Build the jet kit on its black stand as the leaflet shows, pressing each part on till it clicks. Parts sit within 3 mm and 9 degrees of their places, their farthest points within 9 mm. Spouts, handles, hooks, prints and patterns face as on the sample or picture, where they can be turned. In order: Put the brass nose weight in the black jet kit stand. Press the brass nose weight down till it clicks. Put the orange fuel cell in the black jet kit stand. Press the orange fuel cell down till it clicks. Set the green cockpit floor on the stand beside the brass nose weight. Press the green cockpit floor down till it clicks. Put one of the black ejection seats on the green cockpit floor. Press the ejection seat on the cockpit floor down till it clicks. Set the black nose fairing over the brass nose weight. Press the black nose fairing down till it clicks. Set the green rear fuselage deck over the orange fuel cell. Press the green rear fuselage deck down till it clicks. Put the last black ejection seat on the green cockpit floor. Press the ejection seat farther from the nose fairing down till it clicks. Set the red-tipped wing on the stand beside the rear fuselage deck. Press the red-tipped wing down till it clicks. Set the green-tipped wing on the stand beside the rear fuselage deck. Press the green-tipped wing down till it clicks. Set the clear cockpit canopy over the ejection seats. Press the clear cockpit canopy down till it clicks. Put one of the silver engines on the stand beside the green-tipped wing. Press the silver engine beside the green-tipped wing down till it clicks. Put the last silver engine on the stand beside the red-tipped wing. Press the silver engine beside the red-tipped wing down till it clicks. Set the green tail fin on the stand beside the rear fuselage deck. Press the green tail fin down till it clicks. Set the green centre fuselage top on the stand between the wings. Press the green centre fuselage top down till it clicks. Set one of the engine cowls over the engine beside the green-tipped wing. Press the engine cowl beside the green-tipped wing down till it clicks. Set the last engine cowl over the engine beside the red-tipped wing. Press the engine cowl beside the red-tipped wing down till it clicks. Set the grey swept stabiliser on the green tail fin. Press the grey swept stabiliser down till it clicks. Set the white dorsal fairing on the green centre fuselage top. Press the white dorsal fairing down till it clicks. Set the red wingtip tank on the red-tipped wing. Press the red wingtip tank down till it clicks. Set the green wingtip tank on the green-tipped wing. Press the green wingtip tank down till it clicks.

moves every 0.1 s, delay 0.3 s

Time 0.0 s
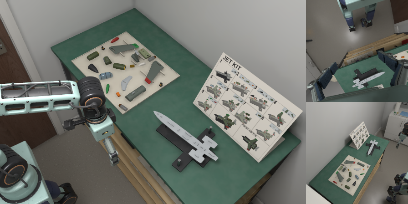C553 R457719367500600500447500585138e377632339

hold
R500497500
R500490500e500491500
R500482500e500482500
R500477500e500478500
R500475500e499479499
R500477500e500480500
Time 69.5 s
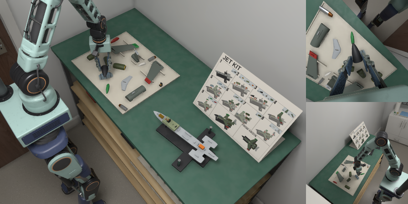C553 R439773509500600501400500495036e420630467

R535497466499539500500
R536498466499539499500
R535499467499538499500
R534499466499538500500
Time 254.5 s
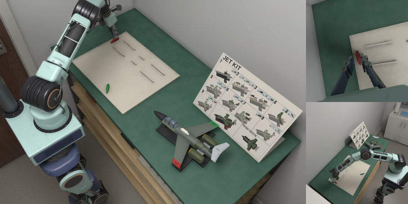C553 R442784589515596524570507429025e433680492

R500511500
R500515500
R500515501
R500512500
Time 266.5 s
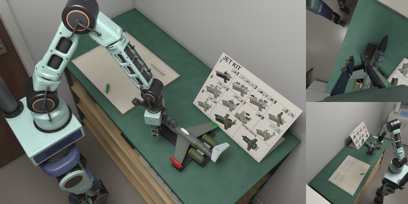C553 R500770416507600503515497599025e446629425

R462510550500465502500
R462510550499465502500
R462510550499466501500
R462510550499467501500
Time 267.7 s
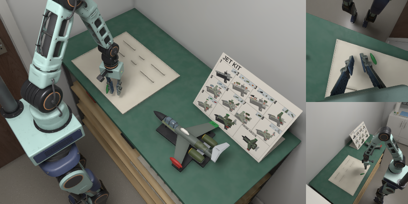C553 R450782482501600501403500524025e430632455

R493501509501497500500
hold
hold
hold
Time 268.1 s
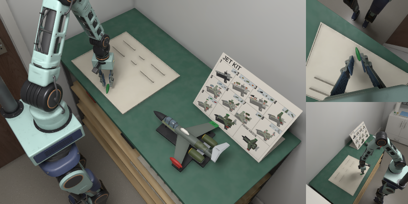C553 R440785495500600500400500505025e424635464

hold
R500505500
R500511500
R500515500
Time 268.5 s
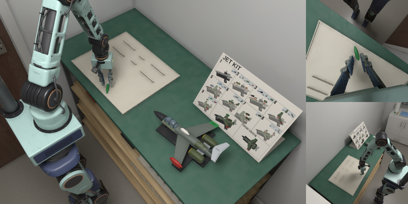C553 R440785496500600500400500504025e424635464

R500516500
R500512500
R501507500
R501502500
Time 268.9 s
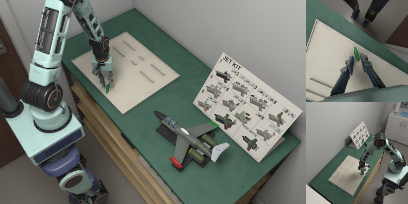C553 R440789496500600500400500505025e425638467

hold
hold
R500500500500500500487
hold
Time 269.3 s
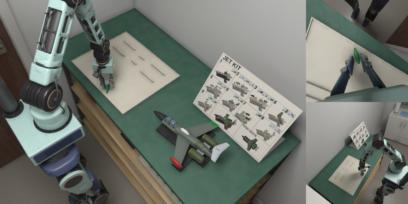C553 R440792496500600501400500505025e427641469

hold
hold
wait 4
R500499500
R500496500
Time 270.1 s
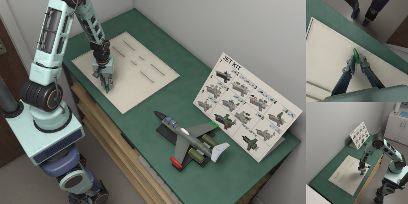C553 R440792496500600501400500505015e427641469

R500491499
R502485498
R513480494500498500500
R530479485499495500500
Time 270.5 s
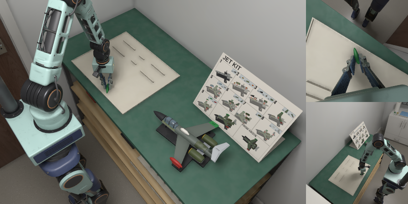C553 R440791496500600501400500505015e427640469

R545481478500493500500
R553485474500492500500
R557488471500490500500
R558492471500489500500
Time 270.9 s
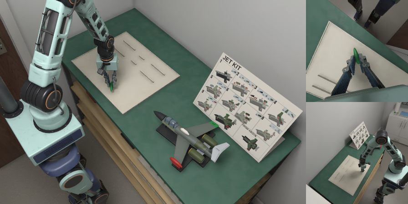C553 R448783491500600500400500500015e428635461

R559494471500488500500
R558495471499487500500
R558495470500487499500
R559496471500486499500
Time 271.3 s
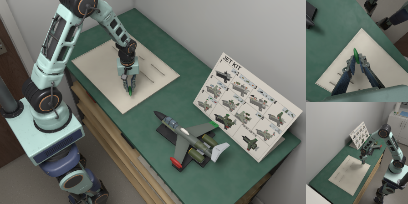C553 R473778479500600501401500484015e441633447

R559497471500486499500
R558497471500486499500e525514480
R559497470500486499500e525517480
R559497471500486499500e525520480
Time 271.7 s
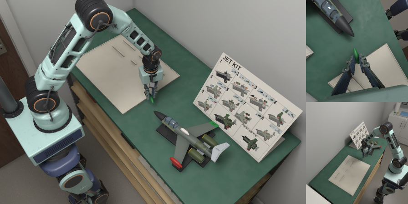C553 R499776466500600500407500464015e454637436

R558498471500487499500
R558497471500488499500
R559497471500488499500
R559497471500489499500
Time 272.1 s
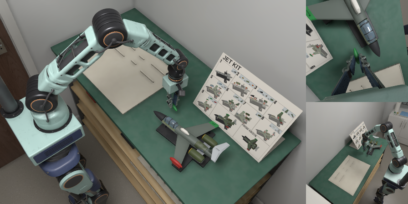C553 R525775453500600500416500446015e466645427

R556498472500490499500
R552498475500492499500
R542498480500495498500
R529498486500497498500
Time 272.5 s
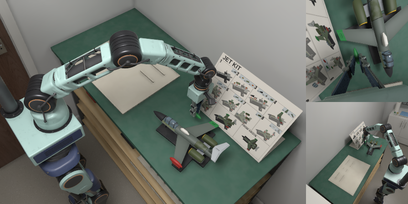C553 R550773441499600500427499432015e477658418

R517498493
R507499498
hold
hold
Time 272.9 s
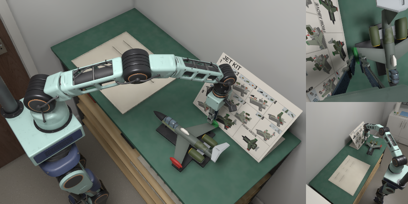C553 R566772433500600500432500427015e485674415

hold
hold
R500503500
R500506500
R500509500
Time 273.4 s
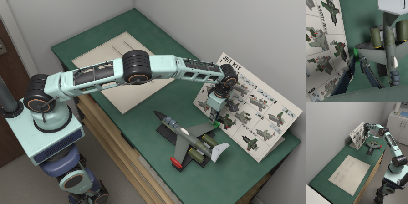C553 R567772432501600500432500427015e485675415

R500509501
R500507501
R500504500
R500502500
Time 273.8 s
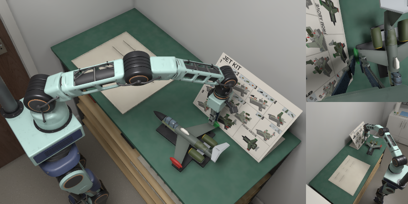C553 R567775432500600500432500427015e486676415

hold
hold
R500500500500500500510
R500500500500500500507
hold
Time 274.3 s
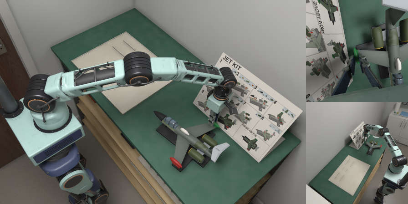C553 R567776433501600500432500427015e486677415

hold
R500499500
R500497500
R500493500
R501488500
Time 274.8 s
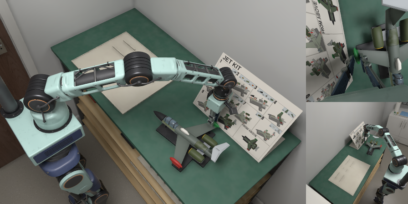C553 R567776433500600500432500427022e486677415

R504485498500500498500
R510484496501500495500
R510491496501500494500
R506503498501500495500
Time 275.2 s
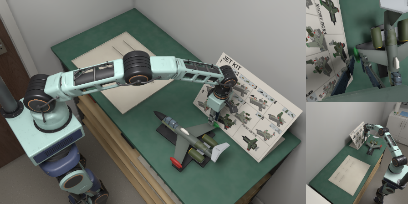C553 R567773433501600500432500427022e486676415

R502509499
R501504499500500499500
hold
hold
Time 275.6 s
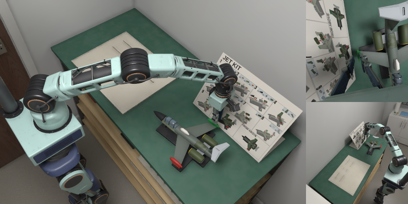C553 R570770431508600501432506427023e484672414

hold
hold
R500502500500499500478
hold
R501503500
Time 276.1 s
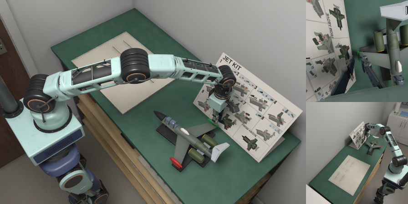C553 R570771431509600501432507427022e484672413

hold
R500503500
R499503500
R499508500
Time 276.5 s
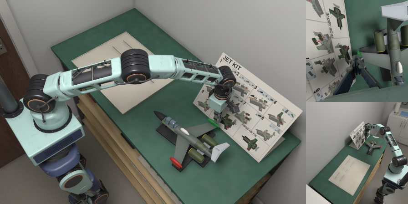C553 R571772431509600501433507426000e484672413

R500512500
R501516500
R501523500
R500528500
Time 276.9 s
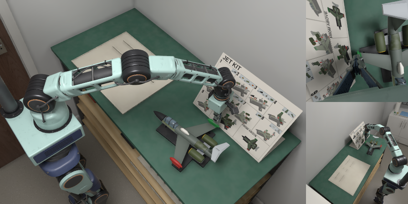C553 R570774431509600501433507426000e485673413

R500531500
R500532500
R500530500
R501522500
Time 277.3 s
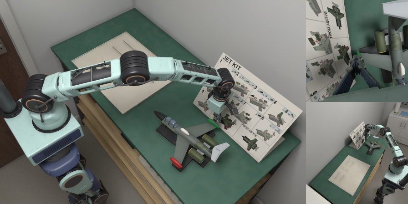C553 R570774431510600502433508426000e485675413

R500513500
R500506500
R500501500
hold
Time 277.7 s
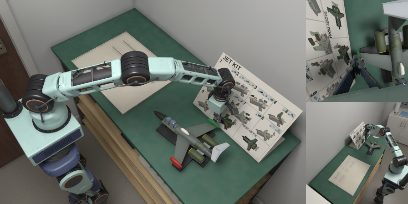C553 R570774431509600502433507426000e485675413

R501501500
hold
hold
R500498500500500500540
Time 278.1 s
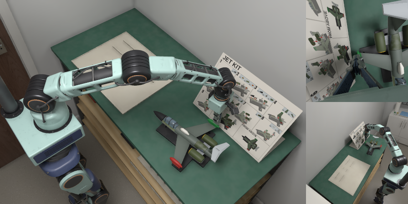C553 R570774431509600501433507426000e485674413

R500493500500500500540
R497485500500500500540
R493477498500500501540
R488463496499500503540
R482452494499500504540
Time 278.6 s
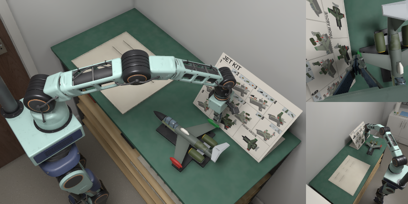C553 R571773431509600501433507426004e484673413

R481449494499500505527
R482454494500500505500
R487468496
R491480497500500502500
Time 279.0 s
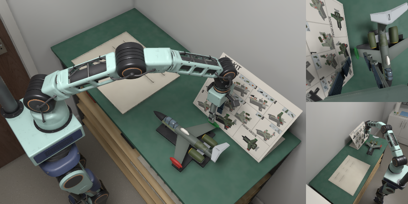C553 R565758430505600500433504426057e480663412

R496490499
hold
R500500500
hold
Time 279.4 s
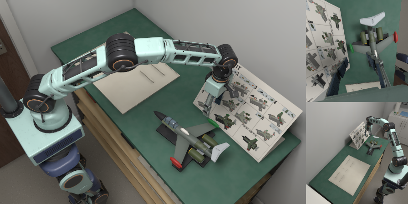C553 R559743427501600500433501426070e475654411

R500500500
hold
hold
hold
